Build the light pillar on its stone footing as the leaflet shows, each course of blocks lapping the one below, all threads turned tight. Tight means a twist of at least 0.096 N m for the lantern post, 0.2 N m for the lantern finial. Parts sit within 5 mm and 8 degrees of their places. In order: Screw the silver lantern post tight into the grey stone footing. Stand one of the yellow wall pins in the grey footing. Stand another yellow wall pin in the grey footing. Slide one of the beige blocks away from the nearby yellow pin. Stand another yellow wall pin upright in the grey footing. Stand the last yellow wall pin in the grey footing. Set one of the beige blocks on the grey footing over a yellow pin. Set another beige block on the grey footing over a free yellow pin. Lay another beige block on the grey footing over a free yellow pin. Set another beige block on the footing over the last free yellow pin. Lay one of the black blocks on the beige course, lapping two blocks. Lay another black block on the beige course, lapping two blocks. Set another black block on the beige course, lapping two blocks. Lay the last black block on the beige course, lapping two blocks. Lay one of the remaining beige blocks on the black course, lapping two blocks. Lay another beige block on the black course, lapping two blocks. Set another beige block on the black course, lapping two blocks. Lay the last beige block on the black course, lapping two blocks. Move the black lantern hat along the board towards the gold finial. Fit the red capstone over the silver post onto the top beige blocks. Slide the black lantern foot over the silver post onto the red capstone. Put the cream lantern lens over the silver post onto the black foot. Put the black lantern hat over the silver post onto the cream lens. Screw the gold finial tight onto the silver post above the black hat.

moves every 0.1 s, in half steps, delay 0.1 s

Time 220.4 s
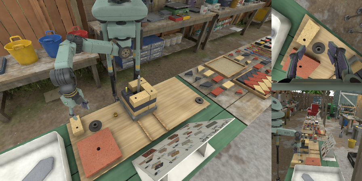C544 R423645350501600500548499588070e405588438

R447546486499582502500
R463550491500558500500
R481540494500530500500
R493520497499512502500
hold
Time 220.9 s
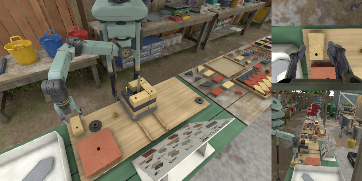C544 R413657347500600500587500550070e404592437

hold
hold
hold
R503522499
R503546497
R503552497
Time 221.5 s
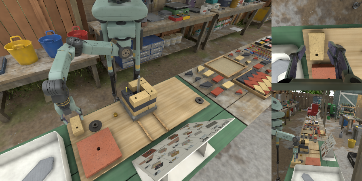C544 R413659347500600500587500550070e404594436

R501540498498498499460
R500522500498500499460
R498508499500500500460
R500500500500500500460
R500498500500500500460
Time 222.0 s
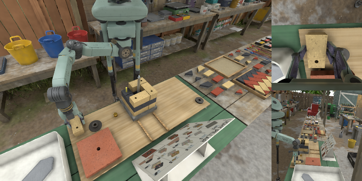C544 R413667346500600500587500550059e403597436

R502498501500500500490
R502498501500500500490
R500498500501500498490
R500494500
R500470500500500500500
